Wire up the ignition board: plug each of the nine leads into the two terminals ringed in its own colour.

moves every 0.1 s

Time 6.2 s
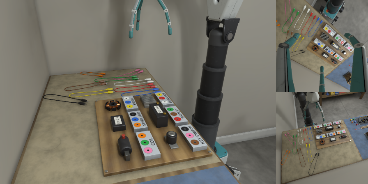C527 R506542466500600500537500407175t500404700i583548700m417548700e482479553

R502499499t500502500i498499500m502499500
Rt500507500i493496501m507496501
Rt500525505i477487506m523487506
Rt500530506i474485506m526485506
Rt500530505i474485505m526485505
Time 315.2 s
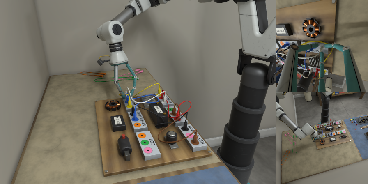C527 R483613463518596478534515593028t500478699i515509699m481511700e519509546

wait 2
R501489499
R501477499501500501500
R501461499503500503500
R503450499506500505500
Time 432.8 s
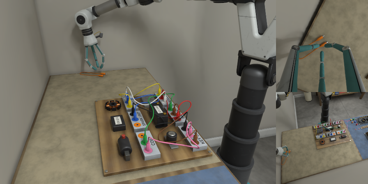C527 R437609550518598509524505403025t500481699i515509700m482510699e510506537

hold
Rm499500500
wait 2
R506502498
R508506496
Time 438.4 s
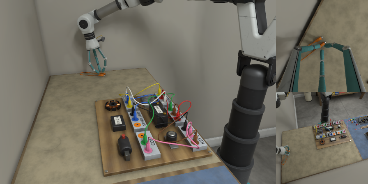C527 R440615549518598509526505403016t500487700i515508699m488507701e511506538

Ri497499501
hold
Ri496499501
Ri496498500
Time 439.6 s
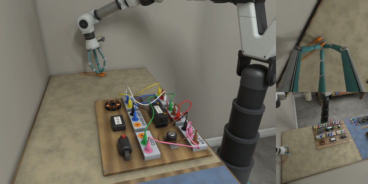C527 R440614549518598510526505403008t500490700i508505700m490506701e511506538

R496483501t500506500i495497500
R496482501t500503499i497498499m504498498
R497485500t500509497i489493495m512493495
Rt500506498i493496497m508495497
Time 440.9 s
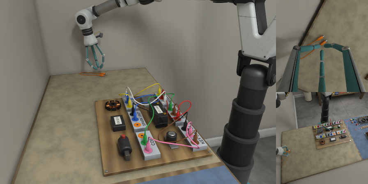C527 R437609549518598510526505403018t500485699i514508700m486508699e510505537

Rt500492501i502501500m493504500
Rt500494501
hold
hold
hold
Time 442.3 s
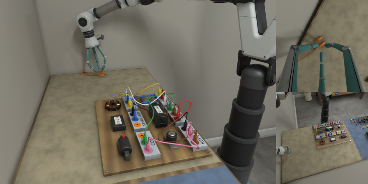C527 R439612549518598510526505403028t500478700i515509700m480511699e511506538

R506497511503504499500
R508497516504506499500
R508498518505507498500
R508498515504506499500
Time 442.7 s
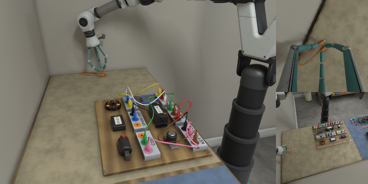C527 R441612555520597513519509402028t500478700i515509700m480511699e511506538

R507498512503504499500
hold
hold
hold
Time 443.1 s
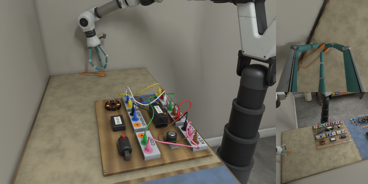C527 R442612557521597514517510402028t500478700i515509700m480511699e511506538

hold
R503507499501496500500
R503516499501493500500
R503521499500492500500
R502519499500495500500
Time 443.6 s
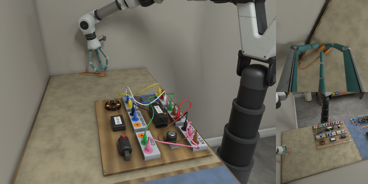C527 R442616557520597516523511403028t500478700i515509700m480511699e510508537

R503513499
R503508500500499500500
R505504498
R506502498
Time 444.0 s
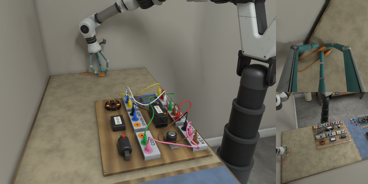C527 R442620557520597516525511404028t500478700i515508699m480511699e509510535

R506502498
R506502499
R505502499
Rm500501501
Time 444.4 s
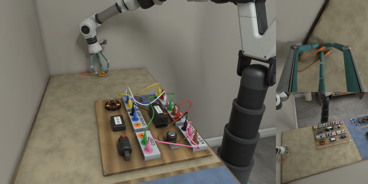C527 R443621557520597516525511404028t500478700i516507699m481510699e509510536

Rm501501502
Rm502502501
Rm502503502
Rm500504501
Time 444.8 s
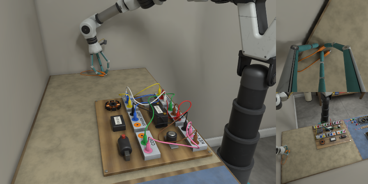C527 R443621557520597516525511404026t500478700i516507699m483510699e509510536

Rt500503501m503501501
Rm502500501
Rt500504500
Rt500506499i501502501m499501501
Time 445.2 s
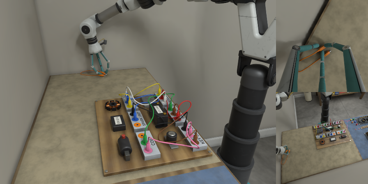C527 R443621557520597516525511404022t500481701i516507699m486510700e509510536

Rt500506499m498501501
Rt500505500i502502501m498501502
Rt500504500
Ri503502502
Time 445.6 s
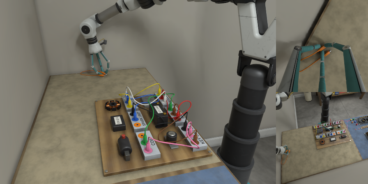C527 R443621557520597516525511404018t500487700i516507699m486509700e509510536

Rt500504499m496502502
Rt500504499i502501501m495502502
Rt500502499i499499500m494502502
Rt500500499i498500499m502501500
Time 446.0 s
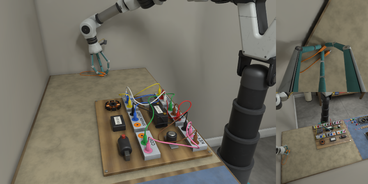C527 R443621557520597516525511404018t500490699i519509700m487509700e510510536

Rt500499499i498500500
Rt500498500i499501500m501501500
Ri500501501m499501501
R504496500t500499501
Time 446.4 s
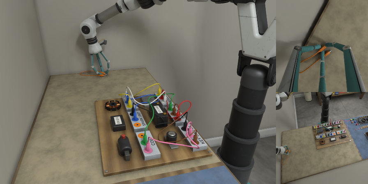C527 R443621557520597516525510404019t500488699i519509700m488509699e510510536

R503490500m498501501
R502483501t500501501m500501501
R500478500t500501500m501500500
R500479500
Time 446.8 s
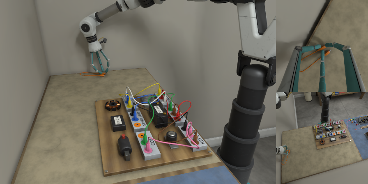C527 R443618557520597516525511404019t500489700i518509701m487510700e511508538

hold
hold
hold
hold
Ri494498499
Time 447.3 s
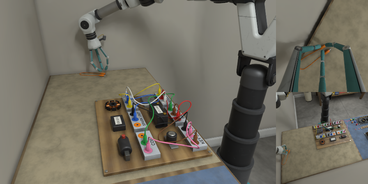C527 R442615557520597516525511404019t500489700i518509701m488510700e511507538

hold
Ri494497499
Ri495497499
hold
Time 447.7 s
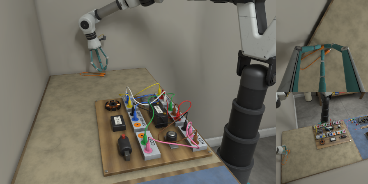C527 R442615557520597516525511404014t500489700i512507700m488510700e511507538

hold
hold
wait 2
R501493499t500505500i496498500m505494499
R499488500
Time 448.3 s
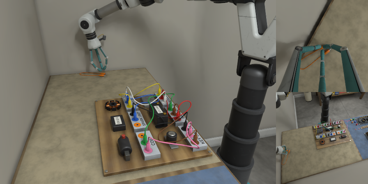C527 R442614557520597516525511404007t500492700i508504699m490507700e511507538

R496483500t500505500i496498500m505495499
R495481501t500505500i496498500m505497500
R497485500i496497500m504498500
Rm504497500
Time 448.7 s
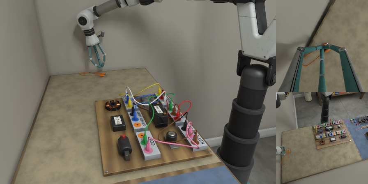C527 R440609558520597516525511404000t500495700i505504700m494504700e510506537

Rt500505498i495496498m505497498
Rt500507497i493495497m507496497
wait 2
Rt500496499i505502499m495502499
hold
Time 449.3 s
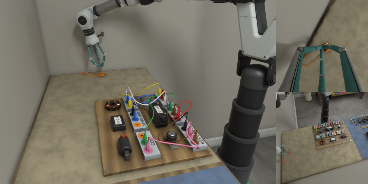C527 R440609558520597516525511404002t500494699i506504700m493504699e510506537

Rt500496499i505502499m495502499
Rt500494500i506503500m494504500
Rt500494500i506503500m493504500
Rt500493500m493505500
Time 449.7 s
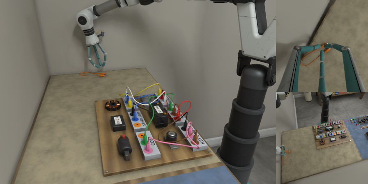C527 R440609558520597516525511404018t500487699i514508699m485509699e510506537

Rt500492500m494503500
Rt500492501i501501500m497502501
hold
hold
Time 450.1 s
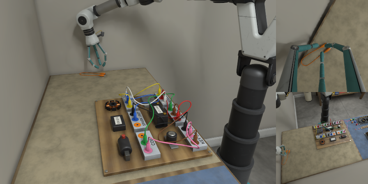C527 R440609558520597516525511404028t500478700i515509699m481511700e510506537

R506503498
R509507496
R509507496500499501500
hold
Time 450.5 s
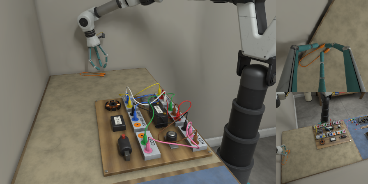C527 R441611557520597516525511404028t500478700i515509699m481511700e511506538

R504500499
R503499499500500500500
hold
R503498499
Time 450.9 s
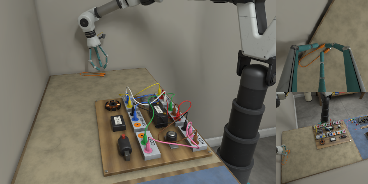C527 R441612557519597516526511404028t500478700i515509699m481511700e511506539

hold
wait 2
R503507499
R503516499
R503521498
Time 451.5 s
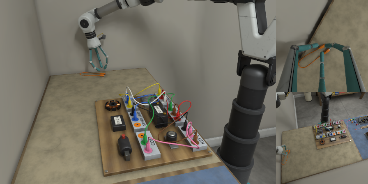C527 R442614557520597516526511404028t500478700i515509699m481511700e511507538

R503519499
R503513498
R503507499
R505504499
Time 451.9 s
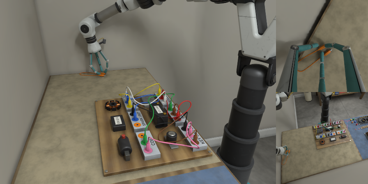C527 R442620557520597516526511404028t500478700i515509699m481511700e509510536

R505502498
R506502498i500500501
R506502498
R506502499
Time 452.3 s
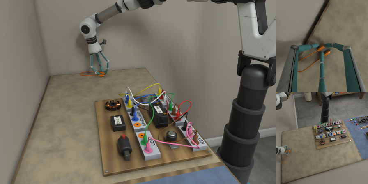C527 R443621557519597516526511404028t500478700i516508699m481511700e510510536

Rm500501500
Rm499502500
Rm499503500
R503501500m498504501
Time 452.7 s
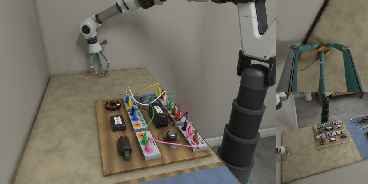C527 R443621557519597516525511404027t500478700i515507699m481510699e510510537

Rm498504501
Rt500504500m504500501
Rt500503501m503499501
Rt500504501
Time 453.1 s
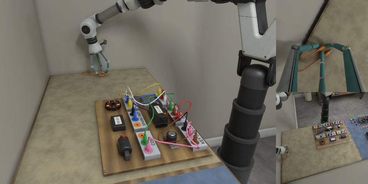C527 R443621557519597516525511404024t500481700i515507699m484511700e510510537

Rt500504500m499500501
Rt500506499i501501500m498501501
Rt500506499i501501501
Ri502501501
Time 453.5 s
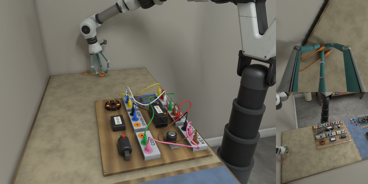C527 R443621557519597516525511404020t500486700i515507699m485510700e510510537

R503501500t500506499m497501502
Rt500506499
Rt500506498i502500501m496501502
Rm495502502
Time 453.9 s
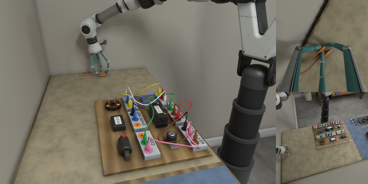C527 R443621556519597516526511404017t500491699i517507699m485510700e510510537

Rt500500499m494502502
Rt500497501
hold
hold
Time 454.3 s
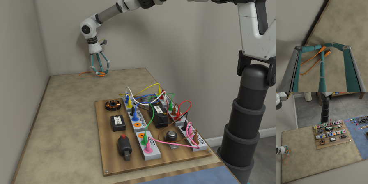C527 R443621556519597516526511404019t500490699i518507700m485510700e510510537

R503499500m496501501
R503497500
Ri500501500m497501501
R503497500m497501501
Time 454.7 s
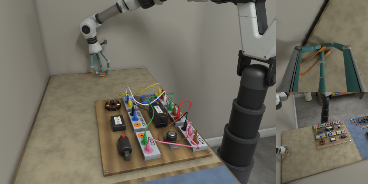C527 R443621557519597516526511404020t500489700i517507700m484511700e510510537

hold
hold
Rm504496500
Rm503495500
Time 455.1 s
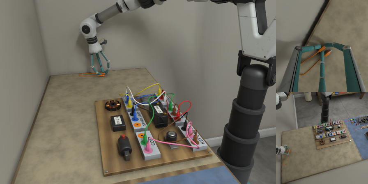C527 R443620557519597516526511404020t500489700i517508700m484511700e510509537

hold
hold
Rm502498500
hold
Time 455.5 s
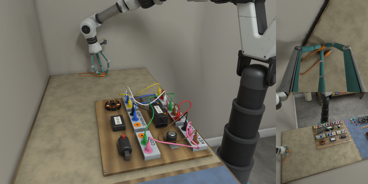C527 R443621557519597516526511404018t500489700i518508700m486507701e510509537

Rm502497499
Rt500501499m502497499
Rt500502499m503497499
hold
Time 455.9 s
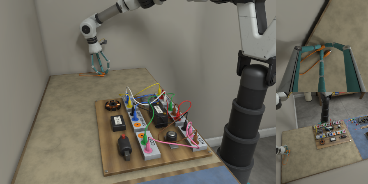C527 R443621557519597516526511404017t500489699i518508700m487506701e510509537

Rt500503499
hold
Rt500503500
hold
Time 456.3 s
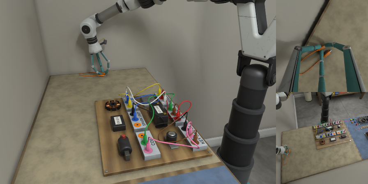C527 R443620557519597516526511404016t500490699i518508700m487506701e510509537

R503495499
R503492499
R502486499
R500481500t500497500
